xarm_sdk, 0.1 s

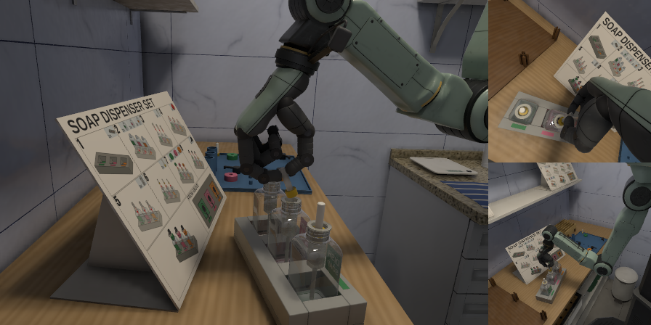R 428 273 169, -33 -14 -93, 86 37 -36, 0, tips 23 41 128, 25 66 131, 8 53 80, -13 50 71. Base. Camera 295 766 341, 36 -89 -28, -92 -39 4
arm.set_servo_cartesian([428.1, 272.6, 168.5, -159.1, -0.1, 113.2])
arm.set_gripper_position(0)
arm.move_thumb(23.1, 41.4, 128.2)
arm.move_index(24.7, 66.1, 130.7)
arm.move_middle(8.3, 53.0, 80.3)
arm.move_ring(-13.5, 49.7, 71.5)
base.move(0.0, 0.0, 0.0)

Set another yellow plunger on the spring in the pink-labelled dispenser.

arm.set_servo_cartesian([427.2, 272.4, 164.4, -159.1, -0.7, 113.2])
arm.move_thumb(23.7, 44.6, 127.1)
arm.move_index(24.9, 62.6, 129.0)
arm.move_middle(8.2, 52.5, 80.6)
arm.move_ring(-13.5, 49.8, 71.4)
base.move(0.1, 0.0, 0.0)
